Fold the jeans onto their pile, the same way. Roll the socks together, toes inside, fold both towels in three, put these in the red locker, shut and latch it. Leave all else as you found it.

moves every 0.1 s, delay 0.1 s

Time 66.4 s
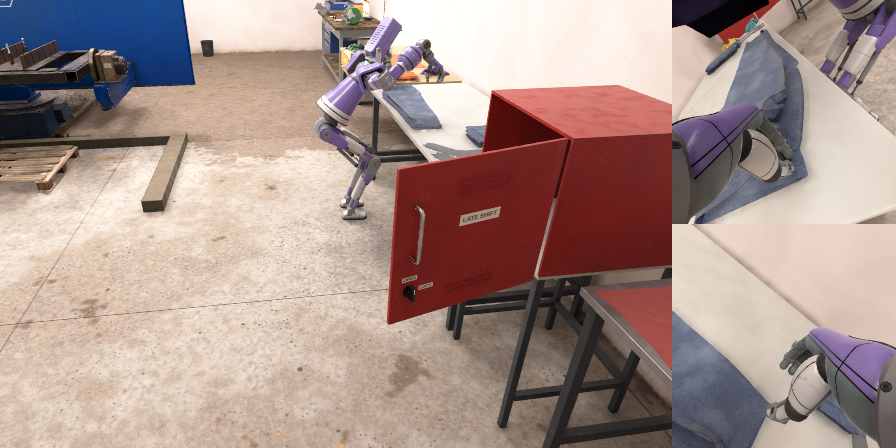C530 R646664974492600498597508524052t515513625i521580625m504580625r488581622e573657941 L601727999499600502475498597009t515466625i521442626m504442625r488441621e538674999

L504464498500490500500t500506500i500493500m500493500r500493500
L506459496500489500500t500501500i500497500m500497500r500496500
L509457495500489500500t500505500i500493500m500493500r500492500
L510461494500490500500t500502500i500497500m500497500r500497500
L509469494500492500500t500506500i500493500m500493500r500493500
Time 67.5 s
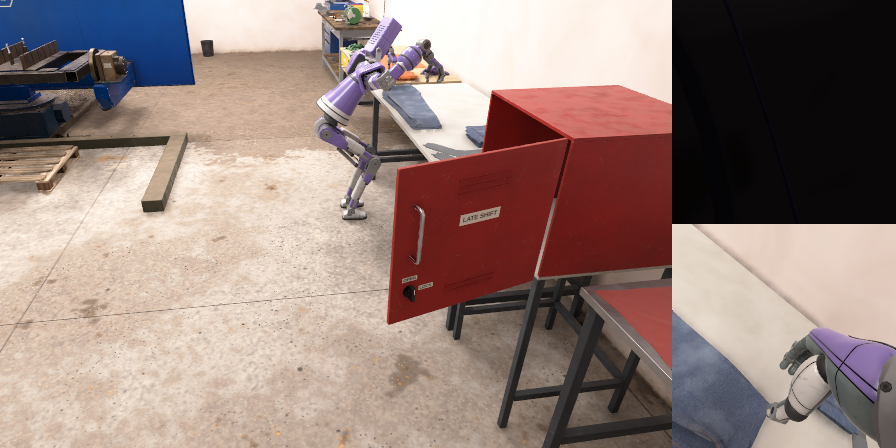C530 R646664974492600498597508524052t515513625i521580625m504580625r488581622e573657941 L607700999499600502452497588037t515479625i521427626m504427625r488426621e538672999

L500510497499498500500
L499518494499497500500i500499500m500499500r500499500
L498525492499497499500
L498529492499496499500t500501500
L499531494499496499500
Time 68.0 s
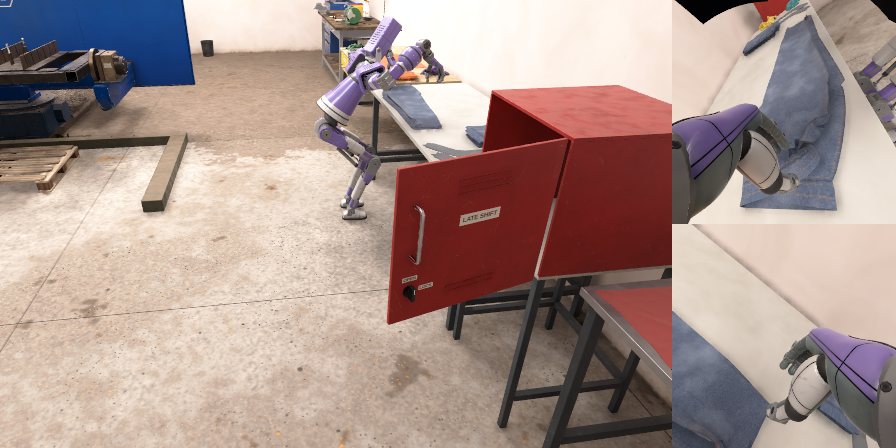C530 R646664974492600498597508524052t515513625i521580625m504580625r488581622e573657941 L606710999499600501447499585038t515480625i521426626m504426625r488426621e532668999

L500532495499496499500
L500531497
L500528498
L500522499500499500500
L500516499
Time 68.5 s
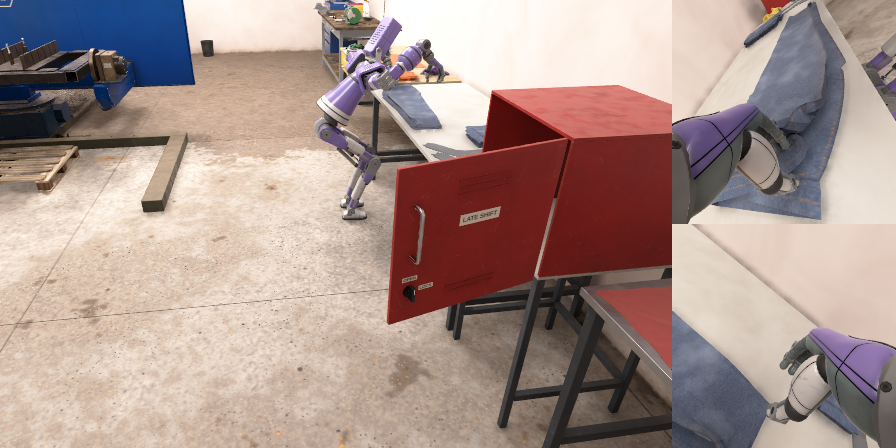C530 R646664974492600498597508524052t515513625i521580625m504580625r488581622e573657941 L606725999499600500444500583039t515480625i521426626m504426625r488426621e530668999

hold
L500502500
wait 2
Lt501498499i500502499r500504500
L500500499t501491499i500505499m500502500r500507500
Lt501484497i500509498m500504499
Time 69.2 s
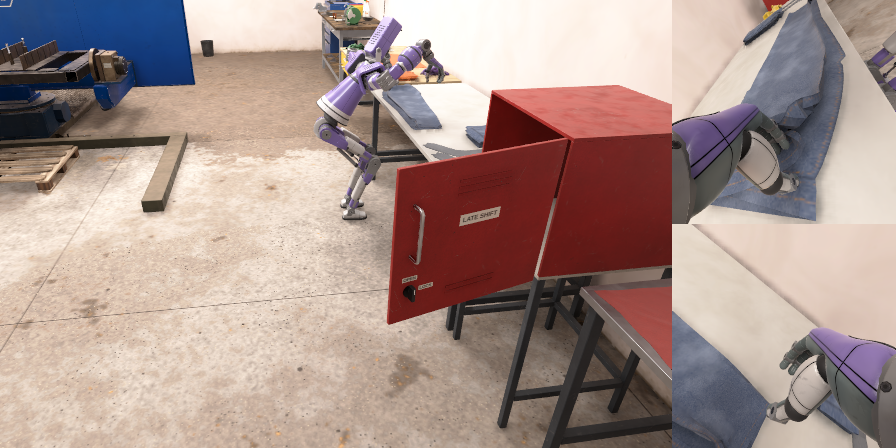C530 R646664974492600498597508524052t515513625i521580625m504580625r488581622e573657941 L606727999500600500444500583035t515477624i521429625m504427625r488429621e530668999

L501500499t502479495i500511498m500506499
L501500499t501484495i500510498m500506499r500503500
L501500499t500493498r500503500
L501500499t498513504i500495502m500499501r500501500
Lt499512505i500496502m500502501r500502500
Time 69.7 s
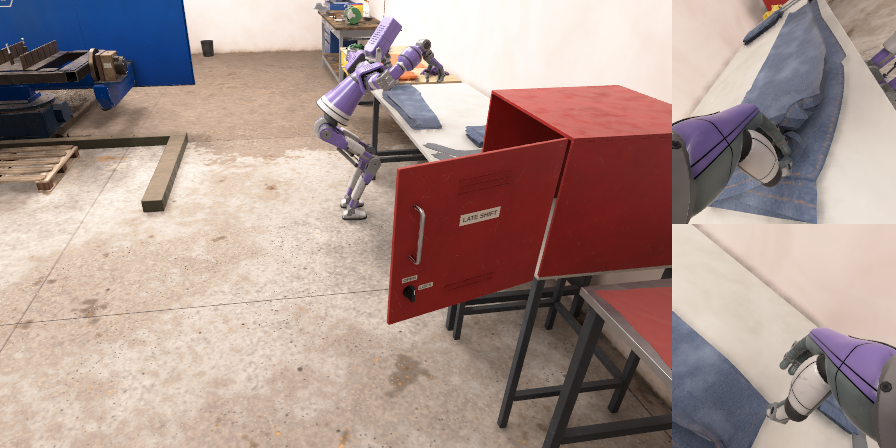C530 R646664974492600498597508524052t515513625i521580625m504580625r488581622e573657941 L607727999500600500444500583009t516461621i521439623m504434624r488435621e531668999

L501500499t499509504i500498502m500503501
L501500498t500500502i500502501m500504501r500504500
Lt500499500i500499500m500499500r500504500
Lt501492498i500503499m500502499r500505500
L500500499t500497500i500502500m500503500r500502500
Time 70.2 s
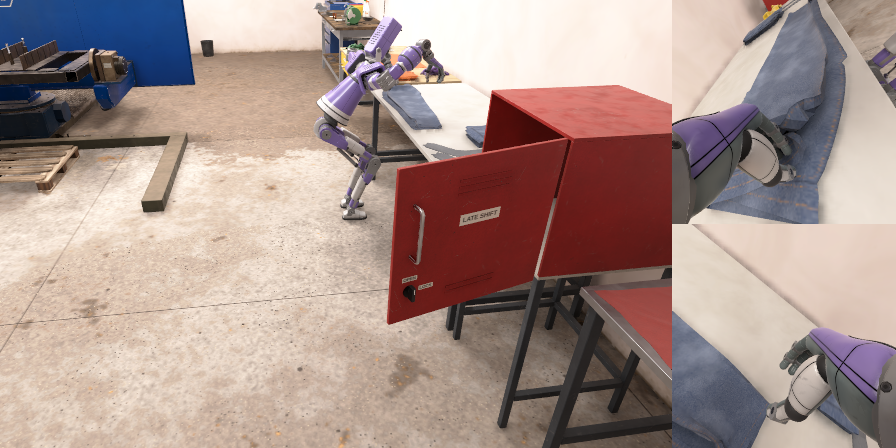C530 R646664974492600498597508524052t515513625i521580625m504580625r488581622e573657941 L607727999500600500444500583014t515466624i521438625m504436625r488440621e531668999

L501500499t500497501i500503501m500504501r500503500
L501500499t499499501i500503501m500504501
L501500499t500496500i500505500m500505500r500505500
Lt500494500i500506500m500506500r500505500
L501501499i500506500m500506500r500505500
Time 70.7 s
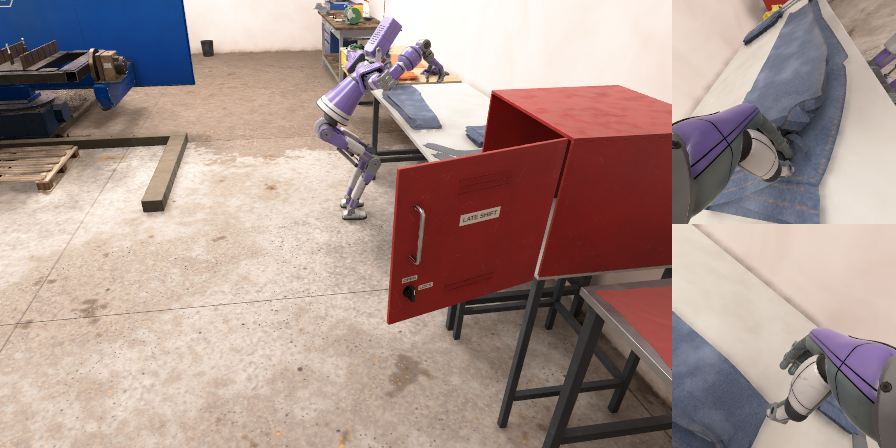C530 R646664974492600498597508524052t515513625i521580625m504580625r488581622e573657941 L607727999500600500444500583002t515461625i521444626m504443626r488445622e531668999

Lt500494500i500506500m500506500r500505500
Lt500494500i500507499m500506500r500505500
Lt500494499m500506499r500505500
Lt501489496i499510497m500505498
Lt502479492i498513495m501507497
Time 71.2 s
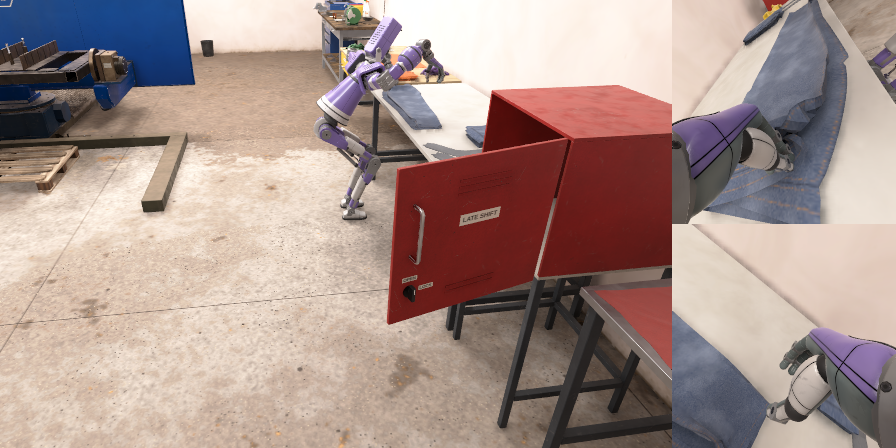C530 R646664974492600498597508524052t515513625i521580625m504580625r488581622e573657941 L608727999500600500444500583000t514458626i522450626m504451626r487453622e531668999

Lt503473489i498516493m501507496
Lm501507496
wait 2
L499495500500496500500t504478491i500515494m500506497r500499500
L498489500499492499500t503486495i501510496m500503498r500498500
L496485501500488499500t502501498i501498499m500494499r500492500e486492496
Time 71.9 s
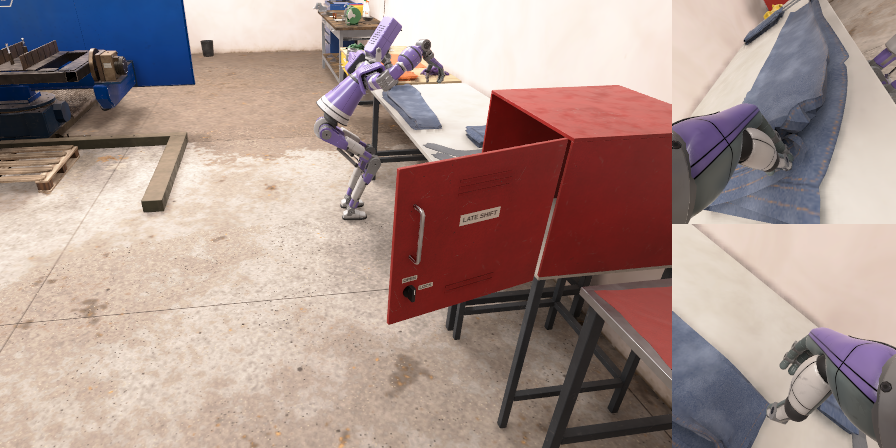C530 R646664974492600498597508524052t515513625i521580625m504580625r488581622e573657941 L607725999500600500441500580000t513456625i519449626m504452626r488453622e529666999

L496485500500486500500t502500500i501500500m500498500r500497500
L497486500500485500500t501505499i500495499m500494500r500494500
L497490500500485500500t501503500i500498500m500497501r500497500
L497494500500485500500t501508500i500493500m500492500r500492500
L497496499500485500500t500502500i500498500m500498500r500498500
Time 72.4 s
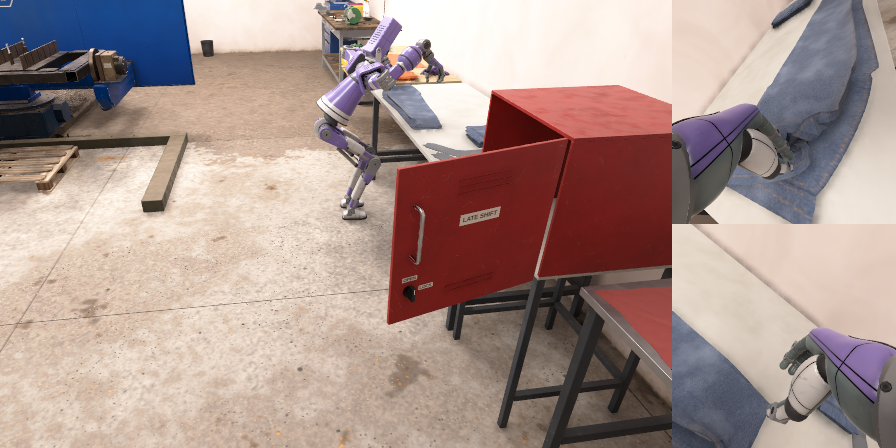C530 R646664974492600498597508524052t515513625i521580625m504580625r488581622e573657941 L606719999500600500422500562000t515461624i521445625m504445625r487445622e521661999

L497497498500485501500t500506500i500494500m500494500r500494500
L497497497500485501500t500502500i500498500m500498500r500498500
L498497497500485500500t500507500i500493500m500493500r500493500
L498497497500485500500t500502500i500498500m500498500r500499500
L498498497500485501500t500506500i500494500m500494500r500494500
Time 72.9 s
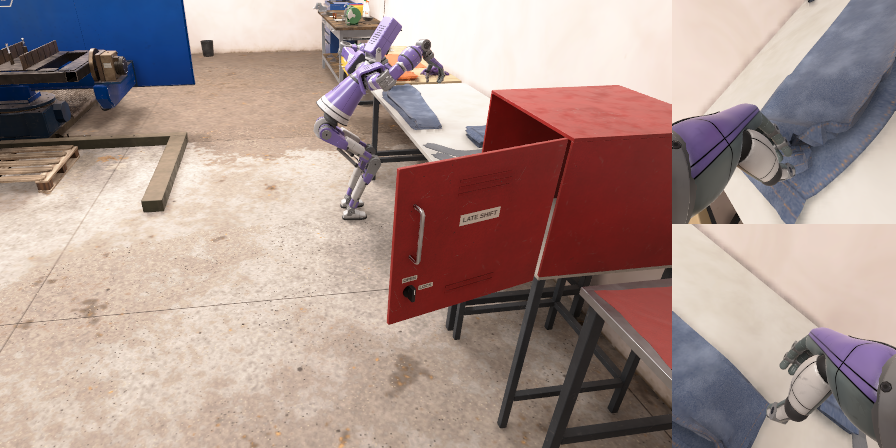C530 R646664974492600498597508524052t515513625i521580625m504580625r488581622e573657941 L604717999499600500408499538016t515468625i521438625m504438625r487437622e515654999

L498498496500485501500t500502500i500498500m500499500r500498500
L498499496500485500500t500505500i500495500m500495500r500495500
L498499496500484500500t500502500i500499500m500499500r500499500
L498499497500485501500t500504500i500496500m500496500r500496500
L499499497500485501500t501502500i500498500m500498500r500498500
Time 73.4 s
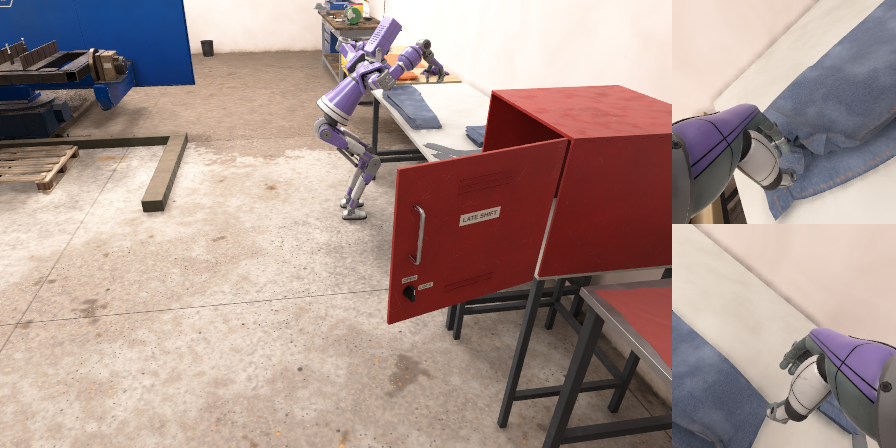C530 R646664974492600498597508524052t515513625i521580625m504580625r488581622e573657941 L603716999498600500401498510025t514473625i521433625m504433625r487433622e513645999

L500500497500485501500t501503500i500497500m500497500r500497500
L500500497500485501500
L499502496500484501500t500503500i500498500m500498500r500498500
L500504496500484500500i500498500m500498500r500498500e522464484
L500507496500485500500t500502500i500498500m500498500r500498500e532462482
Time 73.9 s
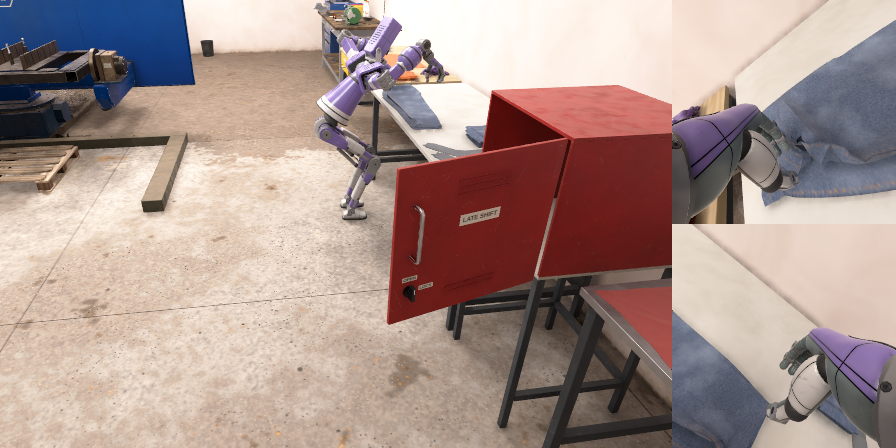C530 R646664974492600498597508524052t515513625i521580625m504580625r488581622e573657941 L603717999496600499402496482033t515477624i521429625m504429625r487429622e520629999

L500509497500486501500t500502500i500498500m500498500r500498500e541463481
L500512498499488501500e551466481
L500515498499491500500e560472481
L501517500500495500500e550486489
L500516500
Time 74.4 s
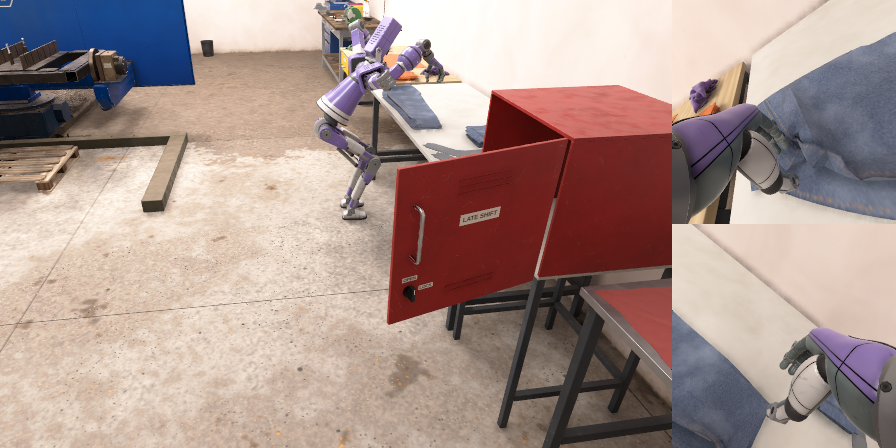C530 R646664974492600498597508524052t515513625i521580625m504580625r488581622e573657941 L603723999495600498408495462037t515479624i521427625m504427625r487426622e545614999

L499510501
hold
hold
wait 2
L500501500
hold
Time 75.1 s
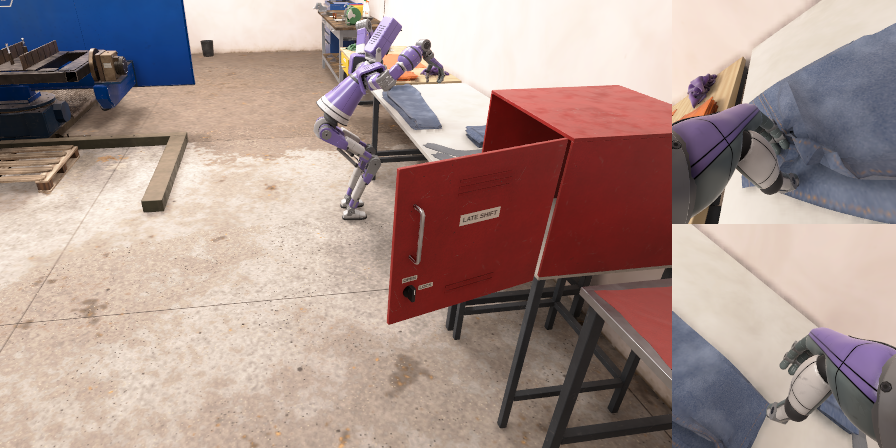C530 R646664974492600498597508524052t515513625i521580625m504580625r488581622e573657941 L603726999495600498408495461037t515479624i521427626m504427625r487426622e550614999

L500502500
hold
hold
L500501500
hold
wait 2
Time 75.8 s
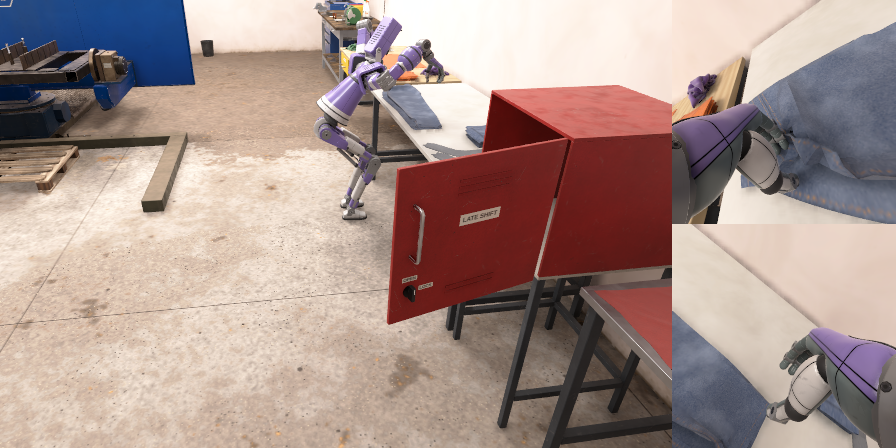C530 R646664974492600498597508524052t515513625i521580625m504580625r488581622e573657941 L603727999496600498408495461037t515479624i521427625m504427625r487426622e550615999

L500502500
Lm501500500
L500501500t500497500i500502500m500501500r500505500
L500501501t501489498i500505499m500503499r500506500
L501501501t500496500i500504500m500504500r500503500
Lt500493499i500505500m500502500r500503500
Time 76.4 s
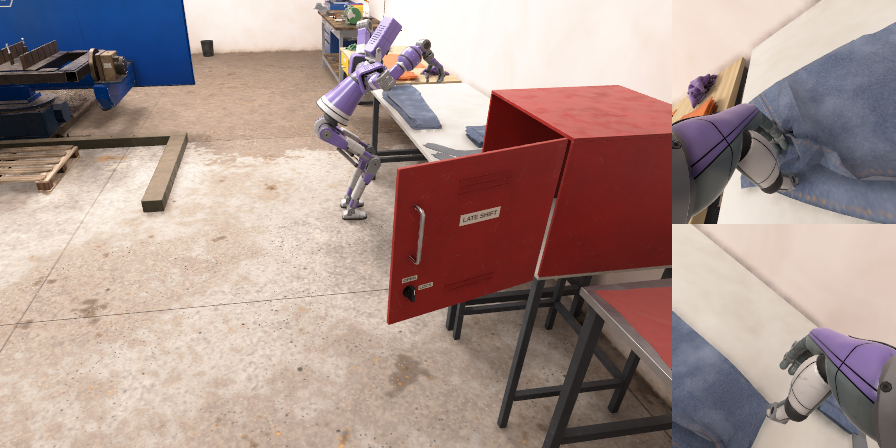C530 R646664974492600498597508524052t515513625i521580625m504580625r488581622e573657941 L603727999496600498408495461029t516473624i521429625m504429625r487431622e551615999

L501501500t499502501i500500501
L502501501t500501500i500501500r500503500
Lt500494499i500505499m500503500r500504500
L502501501t500499500i500503500m500501500r500502500
Lt500497500i500504500m500504500r500503500
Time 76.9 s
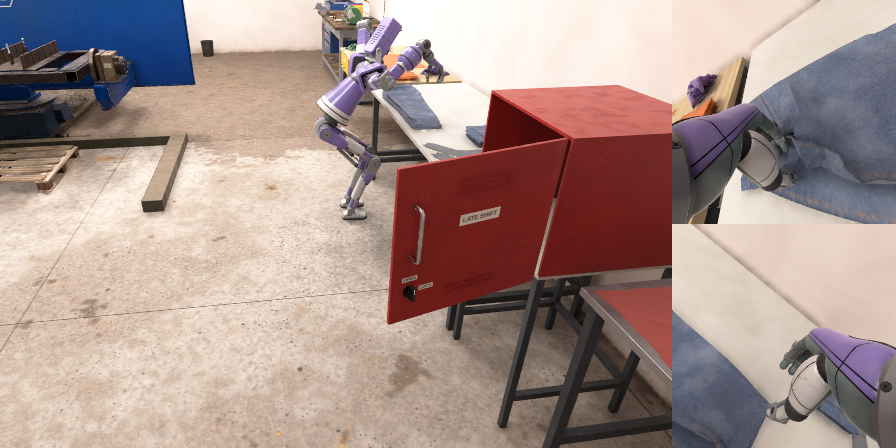C530 R646664974492600498597508524052t515513625i521580625m504580625r488581622e573657941 L604727999495600498408495461022t515469624i521433625m504432625r487436622e551615999

L501501501t500499501i500504500m500504500
L502501501t500498501i500505500m500504501r500504500
Lt500497500i500505500m500504500
L501501500t500495500i500505500m500505500r500505500
L501501501i500506500m500505500r500503500
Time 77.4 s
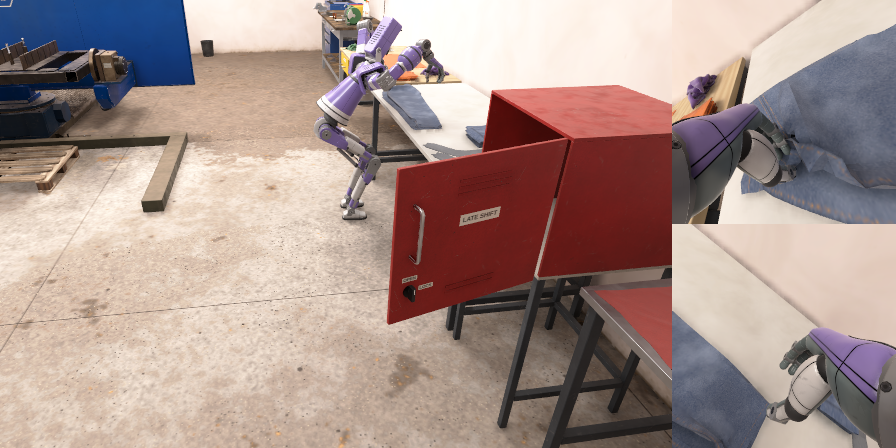C530 R646664974492600498597508524052t515513625i521580625m504580625r488581622e573657941 L605727999496600498408495461015t515468625i521438626m504438625r487440622e551615999

L502501501t500495500i500507500m500505500r500506500
Lt500494500i500507499m500505500r500506500
L501502500t501494500i500508499m500505500r500506500
Lt501494500i500508499m500505500r500506500
L500501500t501492500i500507499m500506500r500505500
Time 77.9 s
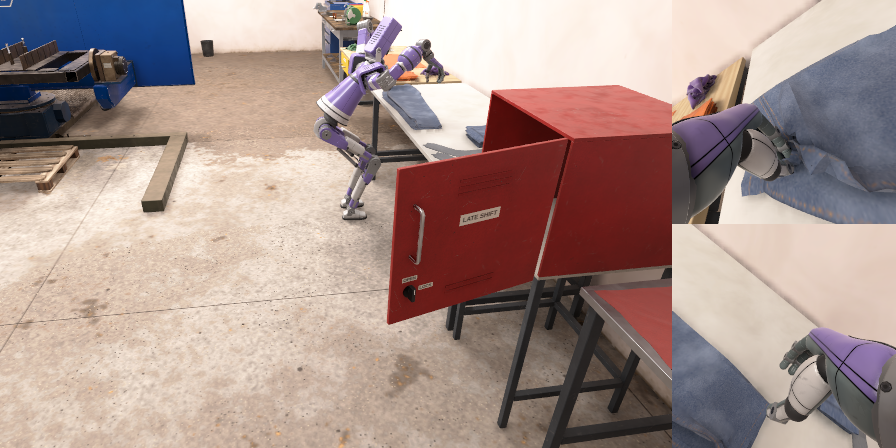C530 R646664974492600498597508524052t515513625i521580625m504580625r488581622e573657941 L606727999496600498408495461001t514462625i521446626m504445626r487449622e552616999

Lm500506500
Lt501494498m500505499
Lt502481494i498512496m501507497
Lt503469488i497518492m501510494
Lt504463484i497521490m501511494
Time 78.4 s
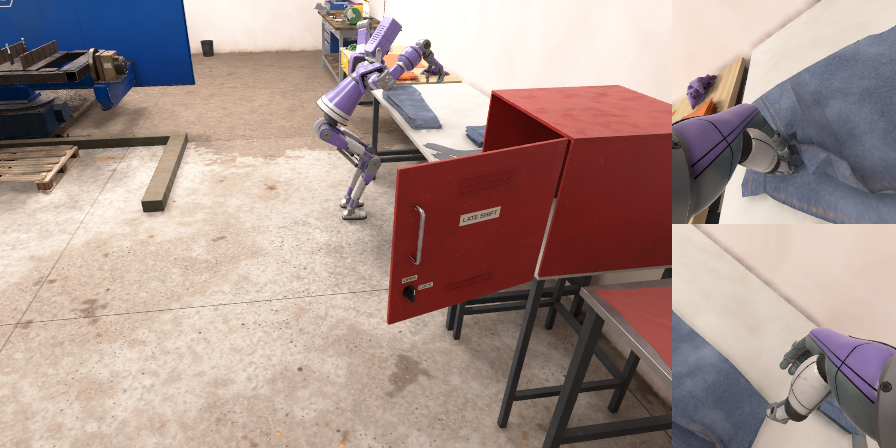C530 R646664974492600498597508524052t515513625i521580625m504580625r488581622e573657941 L606727999495600498408495461000t514461626i522448626m504449627r487453622e551616999

hold
Lt504464484
hold
hold
Lm501511494
hold
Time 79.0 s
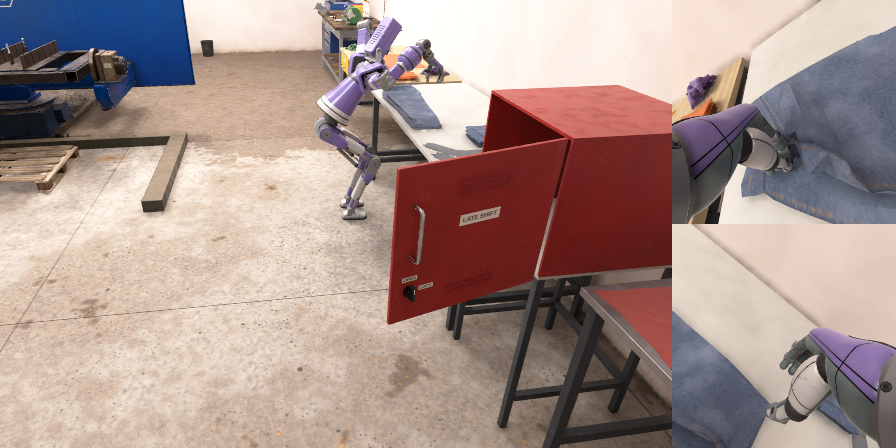C530 R646664974492600498597508524052t515513625i521580625m504580625r488581622e573657941 L606727999495600498408495461000t513458626i522449626m505449626r487453622e551616999

hold
L500499501
L500497502
L499494503
L499492503
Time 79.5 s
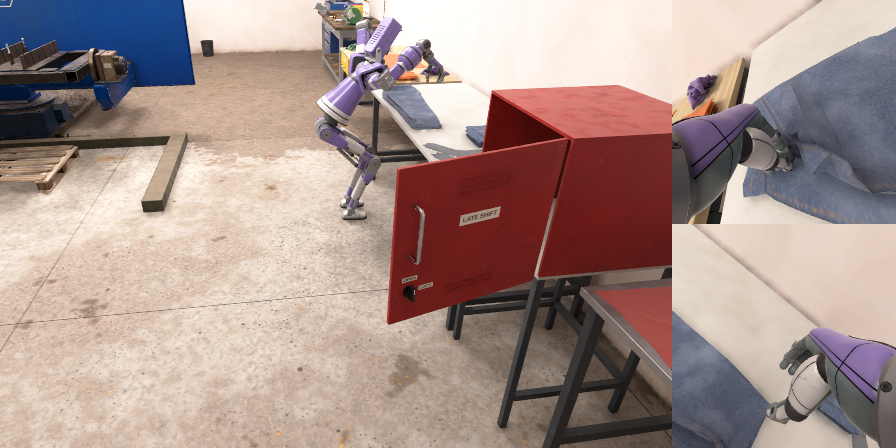C530 R646664974492600498597508524052t515513625i521580625m504580625r488581622e573657941 L606726999495600498408495461000t513458626i523449626m506449626r487453622e548616999

L500490502
L500490502
L500492502
L499494502
L500497501
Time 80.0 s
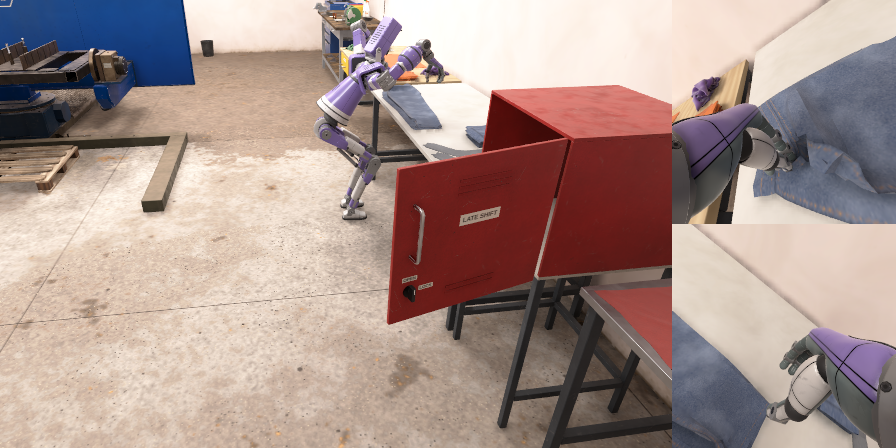C530 R646664974492600498597508524052t515513625i521580625m504580625r488581622e573657941 L605721999495600498408495461000t513458626i523449626m506449626r487453622e539617999

hold
hold
L498499503500502500500
L497498506500503500500
L495497509500504500500
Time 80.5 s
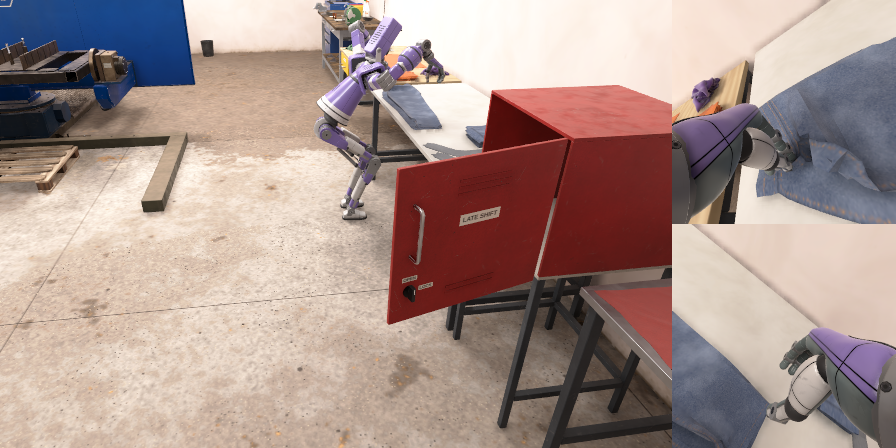C530 R646664974492600498597508524052t515513625i521580625m504580625r488581622e573657941 L605721999495600498407495463000t513458626i523449626m506449626r487453622e534620999

L494498509500506500500
L495498510500506500500
L495499510500506500500
L495500510500506500500
L495500510501507500500
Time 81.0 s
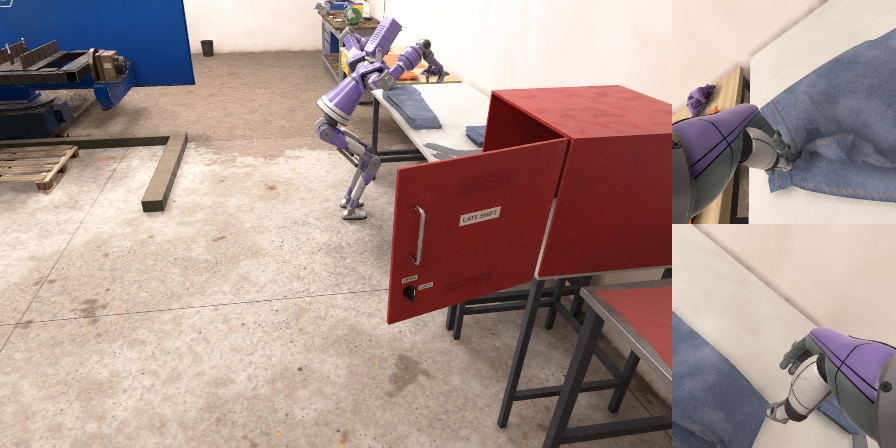C530 R646664974492600498597508524052t515513625i521580625m504580625r488581622e573657941 L602720999495600498404495473000t513457625i523449626m506449627r487453622e520633999

L495501510501507500500
L495502510500506500500
L496503511500506500500
L496503511500506500500
L496504511500506501500
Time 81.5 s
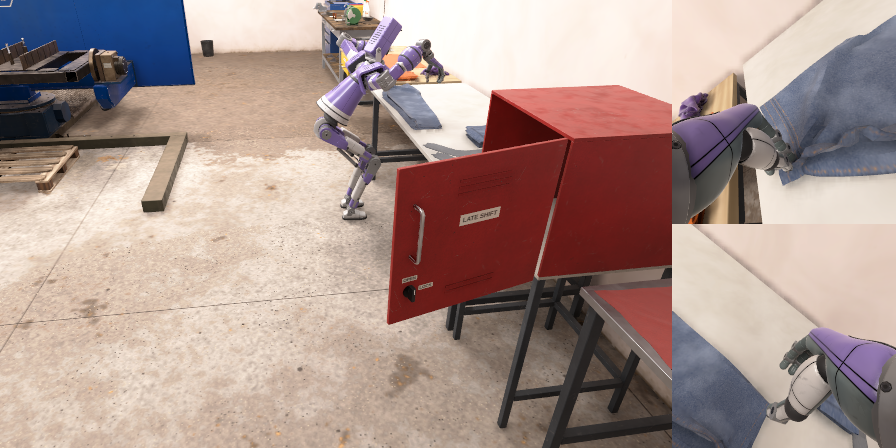C530 R646664974492600498597508524052t515513625i521580625m504580625r488581622e573657941 L599721999495600499401495485000t513457625i523449626m506449627r487453622e515643999

L496505510500506500500
L497505508500505500500
L498504506500504500500
hold
hold
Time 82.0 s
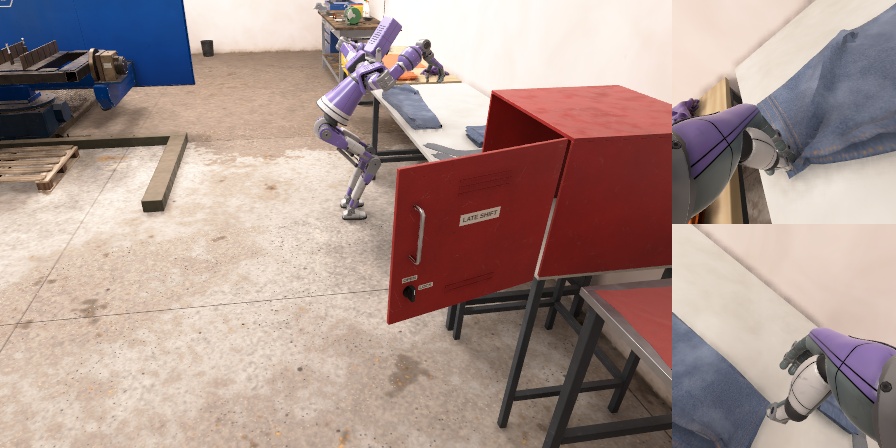C530 R646664974492600498597508524052t515513625i521580625m504580625r488581622e573657941 L598723999495600499400495493000t513457625i523449626m506449627r487453622e514648999

hold
L499502501
L498504501
L498505500
L498505499
L498505499
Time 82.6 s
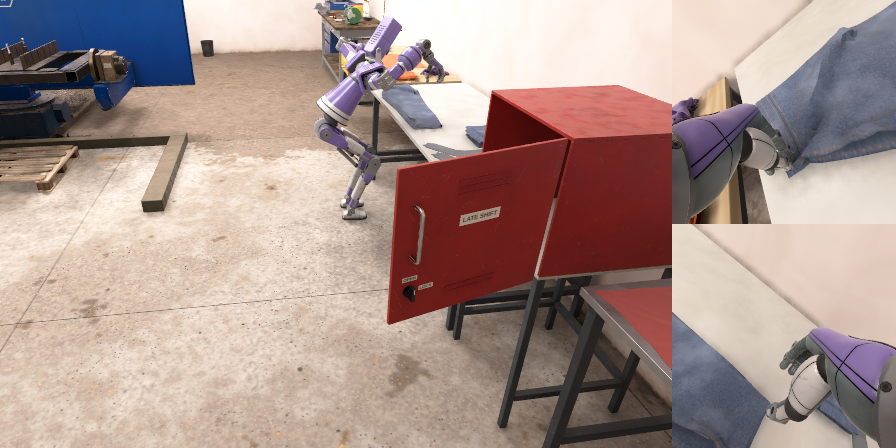C530 R646664974492600498597508524052t515513625i521580625m504580625r488581622e573657941 L597725999495600499400495493000t513457625i523449626m506449627r487453622e514648999

L498505500t505467485i496520491
L498503500t504476490i497514494m498508496r500498500
Lt503493496i498502498m498500497r500493500
Lt503504499i499494500m499494499r500491500
Lt503505499i499493500m500494499r500492500
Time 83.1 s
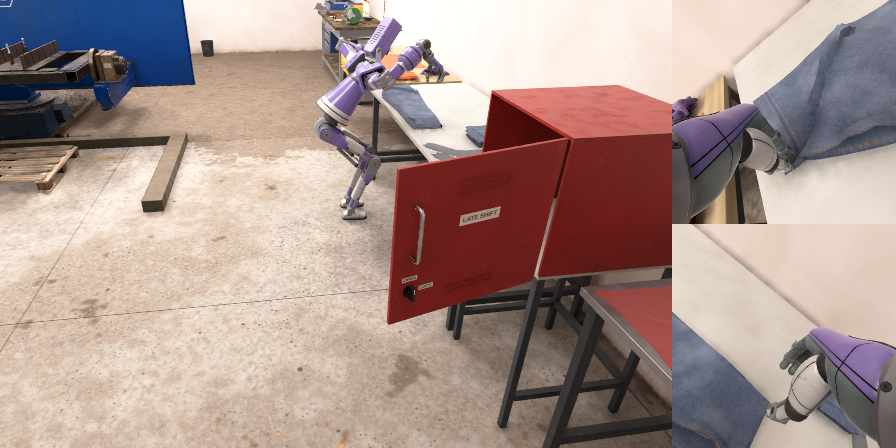C530 R646664974492600498597508524052t515513625i521580625m504580625r488581622e573657941 L597726999495600499400495493000t512459625i522448626m504447625r487448622e513649999

Lt503506499i499495499m500495500
Lm500498500
Lt500501500
Lt500502501i500496500m500498501r500497500
Li500496500m500498500
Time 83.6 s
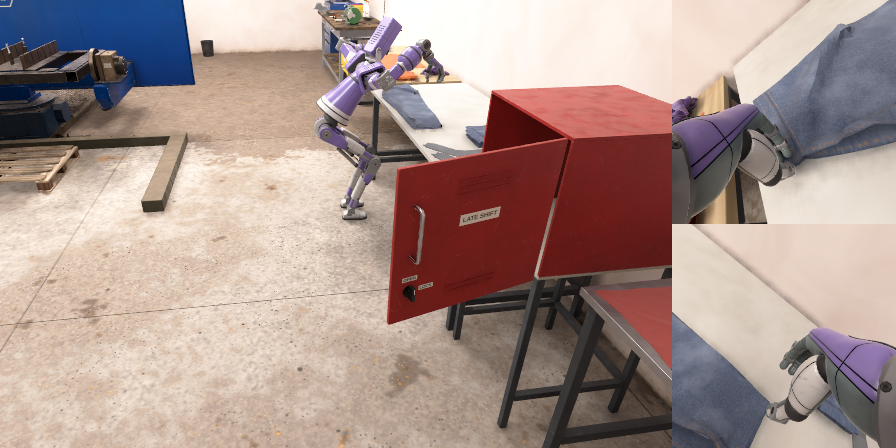C530 R646664974492600498597508524052t515513625i521580625m504580625r488581622e573657941 L596726999495600499400495493008t515465624i521442625m504442625r487442622e513649999

Lt500504500i500494500m500496500r500496500
Li500494500m500496500r500496500
L499500500t500503500
Li501497501
Lt500504500i501496501m500496500r500497500
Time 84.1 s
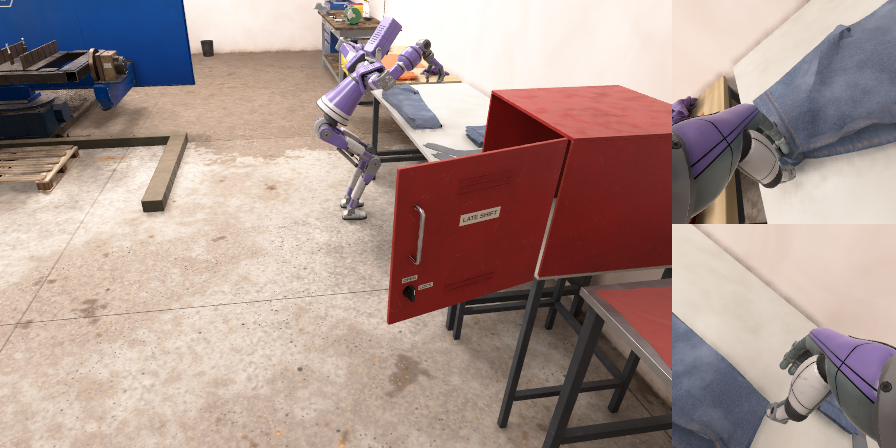C530 R646664974492600498597508524052t515513625i521580625m504580625r488581622e573657941 L596726999495600499400495493018t515469624i521434624m504438625r487436622e513649999

Lt500503500
hold
Lm500499500
Li500500501
L500500500i500501500
hold
L499498500t500503500i499498500m500497500r500497500
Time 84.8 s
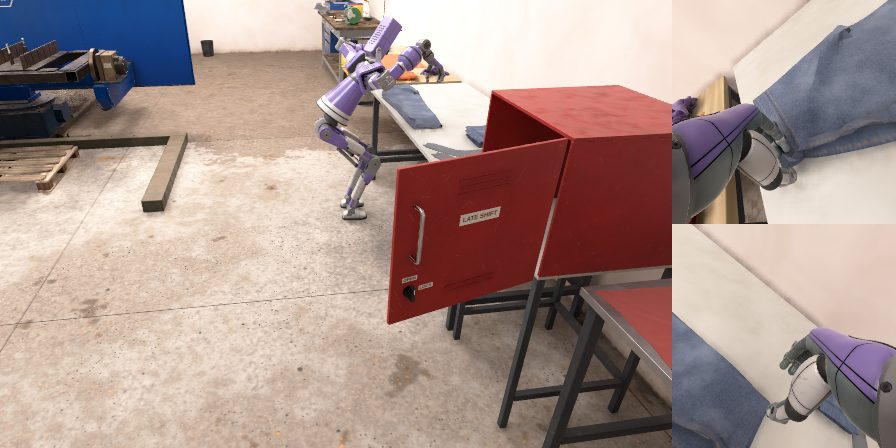C530 R646664974492600498597508524052t515513625i521580625m504580625r488581622e573657941 L596726999495600499400495493024t515472624i521433625m504434625r487434622e513649999

L497488499
L495476498t500503500i500498500m500497500r500497500
L496464496t500504500i500497500m500496500r500496500
L499456494500499501500t500502500i500499500m500498500r500498500
L503454489500499502500t500505500i500496500m500495500r500495500
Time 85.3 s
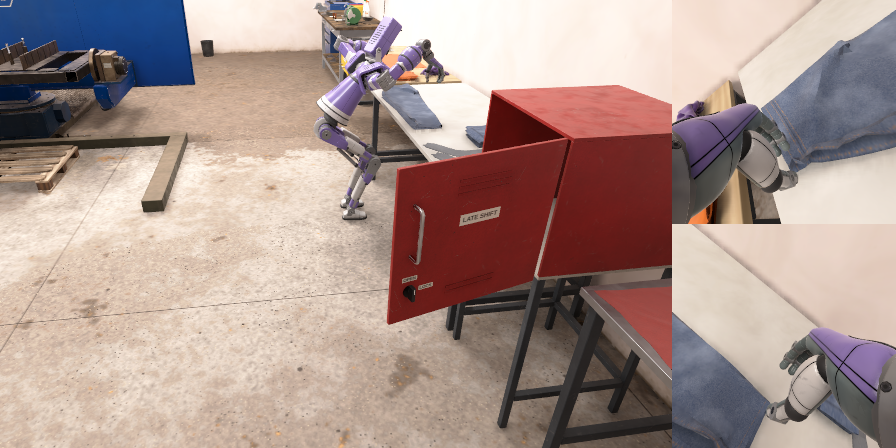C530 R646664974492600498597508524052t515513625i521580625m504580625r488581622e573657941 L595712999495600500400495493033t515477624i521429626m504429625r487429622e509644999

L507454484500498502500t500502500i500498500m500498500r500498500
L509455481500498502500t500506500i500494500m500494500r500494500
L510457480499498502500t500502500i500498500m500498500r500499500e505478489
L512458480499498502500t500505500i500496500m500496500r500496500
L514459480500498501500t500502500i500499500m500498500r500498500
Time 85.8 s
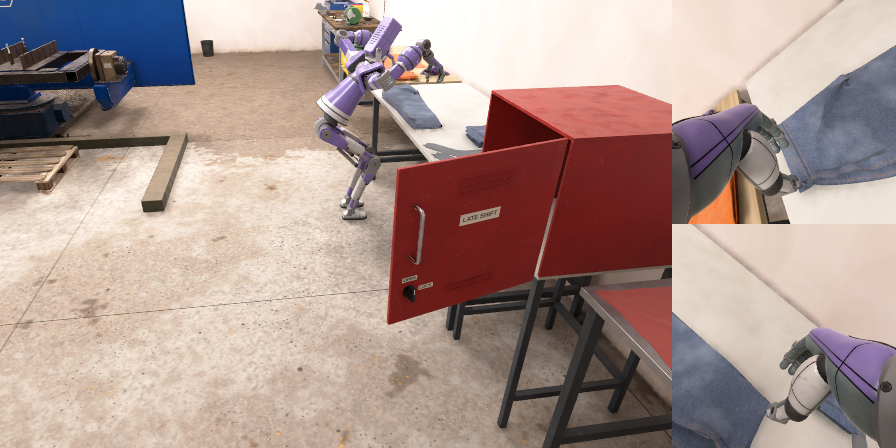C530 R646664974492600498597508524052t515513625i521580625m504580625r488581622e573657941 L599688999491600499401491489044t515482624i521424626m504424625r487424622e511633999

L516460478500498501500t500504500i500497500m500496500r500496500e508493499
L517461478499497501500t500502500m500498500r500498500e511496503
L515470482t500503500i500497500m500498500r500498500e511494501
L512479487500499500500e509495501
L507489493500499500500e505499502
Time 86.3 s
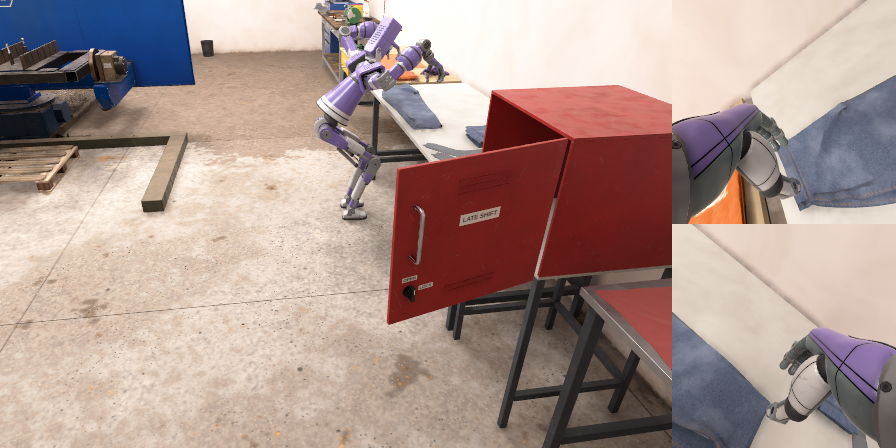C530 R646664974492600498597508524052t515513625i521580625m504580625r488581622e573657941 L607670999489599499402489485052t514486624i521420626m504420625r487420622e517629999

hold
hold
hold
R499503498500496500500 L500500500
R498507497501492499500
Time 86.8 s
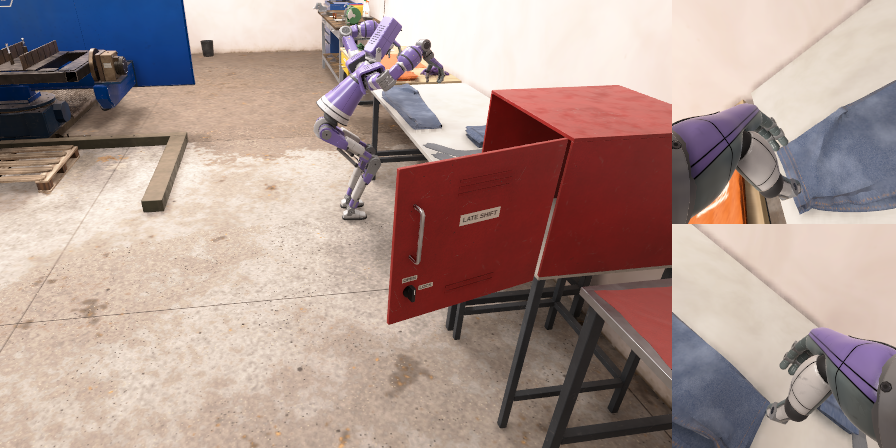C530 R646665974492600498596508526052t515513625i521580625m504580625r488581622e573658941 L608669999490599499402489485052t514487624i521420626m504420625r487420622e517629999

R498511496501488499500
R498513495501486499500t500501500i500499500m500499500r500499500
R498514494501486498500
R497515494502485498500
R497516494502485498500
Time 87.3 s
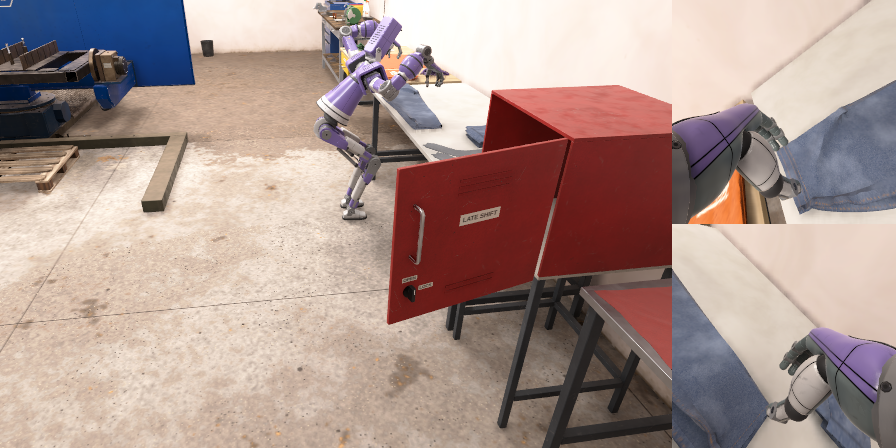C530 R645672972496600499587504549051t515514625i521580625m504580625r488580622e580675940 L608669999489599499402489485052t514487624i521420626m504420625r487420622e517629999

R497516494501485498500
R497517494501485499500e507523504
R498517494501485499500t500501500r500499500e500516502
R498517494501485499500i500499500m500499500e497512501
R498517494501485498500e497511501
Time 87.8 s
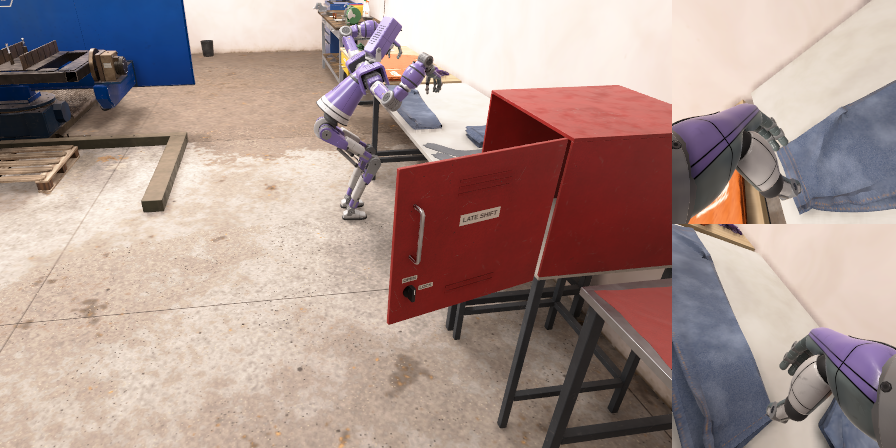C530 R643680968499600501570500571050t515515625i521579625m504579625r488579622e582688942 L608669999490599499402489485052t514487624i521420626m504420625r487420622e517629999

R498517494501485498500e495509500
R498518494501485498500e495508500
R497518494501485499500e493505499
R498518494501486499500e493503499
R498518494502485499500e494502499
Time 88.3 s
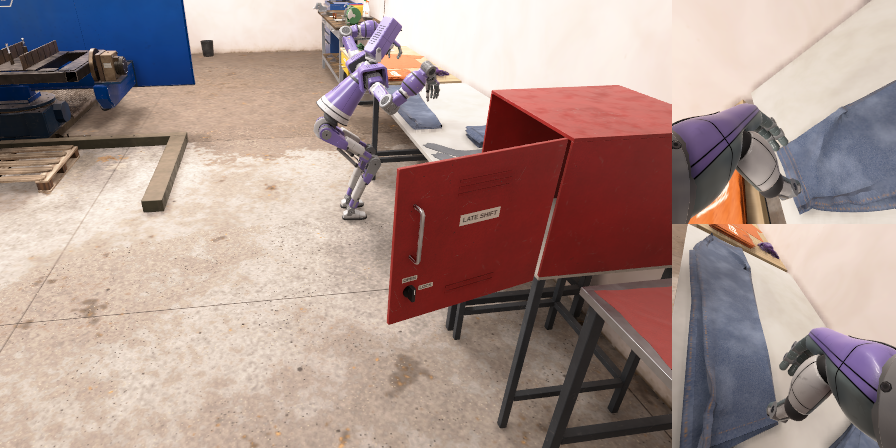C530 R642690965502600504548496588049t515515625i521579625m504579625r488579622e579692942 L608669999490599499402489485052t514487624i521420626m504420625r487420622e517629999

R498517494502485499500e494498498
R498518494501485500500e494494497
R499517493501486500500r500499500e496491497
R499517493501486500500t500501500i500499500
R499518493501485500500
